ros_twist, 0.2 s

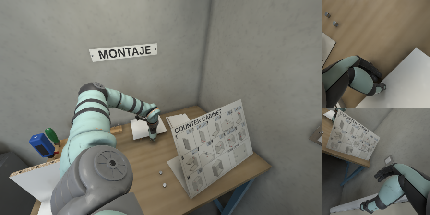R 325 -219 384, 0 0 -100, 77 64 0, 62, tips 13 2 104, 18 77 105, 4 76 105. L 343 574 26, 21 60 -77, 26 72 64, 15, tips 13 -25 104, 18 -53 106, 3 -53 105. Base. Head 53 31. Camera 74 73 593, 49 68 -54, 80 -60 -4

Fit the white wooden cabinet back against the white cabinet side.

right_twist: {linear: {x: 0.000, y: 0.000, z: 0.000}, angular: {x: 0.00, y: 0.00, z: 0.00}}
right_gripper: {position: 0.062}
right_thumb: {thumb_x: 0.000, thumb_y: 0.000, thumb_z: 0.000}
right_index: {index_x: 0.000, index_y: 0.000, index_z: 0.000}
right_middle: {middle_x: 0.000, middle_y: 0.000, middle_z: 0.000}
left_twist: {linear: {x: 0.011, y: 0.023, z: -0.023}, angular: {x: 0.00, y: 0.00, z: 0.00}}
left_gripper: {position: 0.016}
left_thumb: {thumb_x: 0.000, thumb_y: 0.000, thumb_z: 0.000}
left_index: {index_x: 0.000, index_y: 0.000, index_z: 0.000}
left_middle: {middle_x: 0.000, middle_y: 0.000, middle_z: 0.000}
cmd_vel: {linear: {x: 0.000, y: 0.000}, angular: {z: 0.00}}
head: {pan: 0.00, tilt: 0.00}
